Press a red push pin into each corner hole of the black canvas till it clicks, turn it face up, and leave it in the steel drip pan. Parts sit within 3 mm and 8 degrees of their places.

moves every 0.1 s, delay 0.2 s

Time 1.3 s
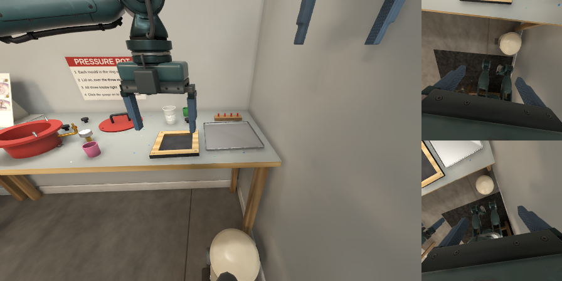C533 R557502326499600500600501491110e537483263 L479543320500600500600500491110e412501289 E505532

hold
B500502503
B500506509
B501512519
B501518528
B501524537
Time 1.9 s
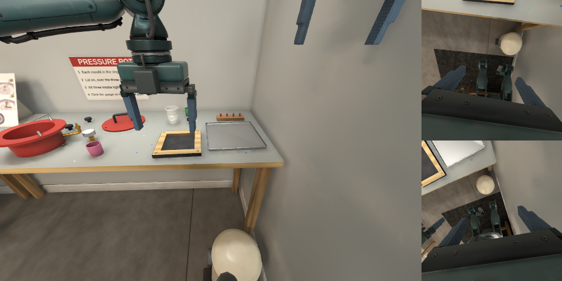C533 R557502326499600500600501491110e536483264 L479543320500600500600500491110e412501289 E505532

B501528543
B502532549
B502534553
B501535555
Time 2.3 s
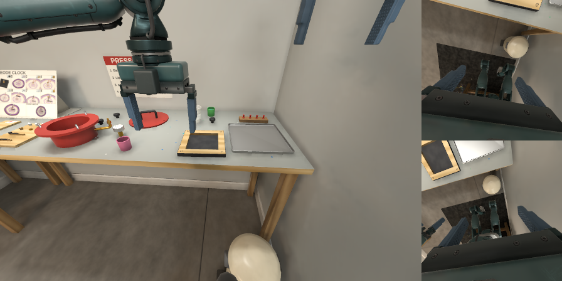C533 R557502326499600500600501491110e536483263 L479543320500600500600500491110e412501289 E505532

B501536555
B501535554
B501533551
B501530547
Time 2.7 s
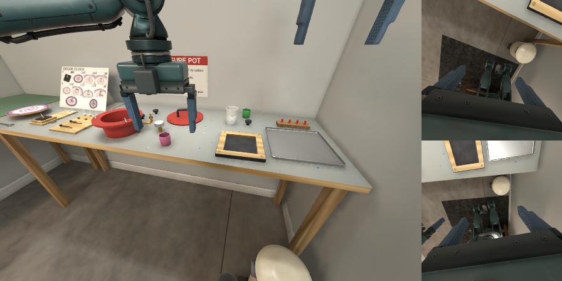C533 R557502326499600500600501491110e537483263 L479543320500600500600500491110e412501289 E505532

B501526541
B501521533
B501516525
B501510516
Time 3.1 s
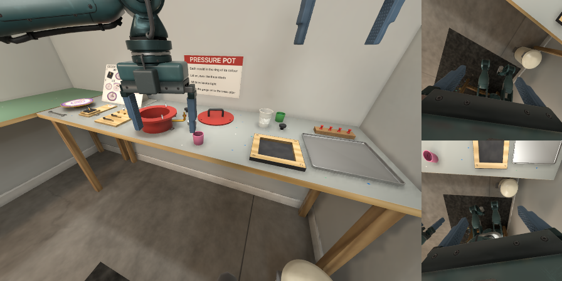C533 R557502326499600500600501491110e537483263 L479543320500600500600500491110e412501289 E505533

hold
B505502501
B515504499
B526508500
